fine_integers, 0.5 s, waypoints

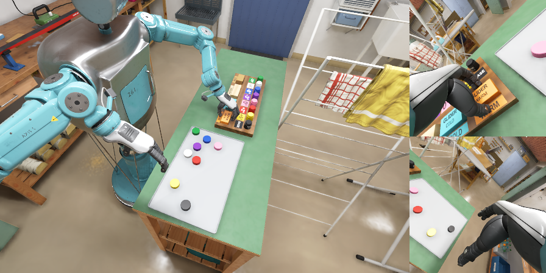R 368 -330 308, 0 0 -100, 100 0 0, 96, tips 15 -12 123, 21 106 124, 4 106 125. L 504 176 42, 0 -1 -100, -100 -1 0, 50, tips 14 -14 124, 24 -80 126, 7 -79 125. Base. Camera 602 -576 797, -17 60 -78, 95 32 4
36847,-33028,30764,-22218,-22211,18,9600,1504,-1202,12307,2120,10563,12425,405,10632,12533,50430,17648,4161,22347,-22044,84,5001,1448,-1436,12434,2375,-7973,12575,675,-7900,12538,0,0,0

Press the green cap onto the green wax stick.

36934,-32975,30754,-22215,-22213,24,9600,1500,-1198,12308,2123,10560,12426,403,10630,12534,48969,16772,8801,22343,-22157,149,5070,1527,-1485,12435,2378,-7835,12574,671,-7935,12534,-1,-33,-4
